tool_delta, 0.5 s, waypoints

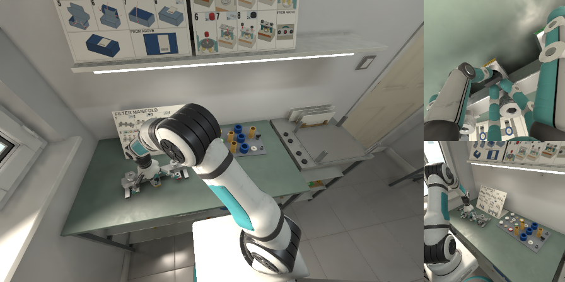R -299 739 378, 0 100 0, -38 0 92, 20, tips 0 -18 146, 105 -34 136, 10 15 147, -11 15 147, -104 -34 136. Base. Camera 817, 0 75 66, 100 0 0

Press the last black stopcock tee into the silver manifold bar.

R494503465499500500506t500498500i508497493m502502500r499501500l492497493 B500499500
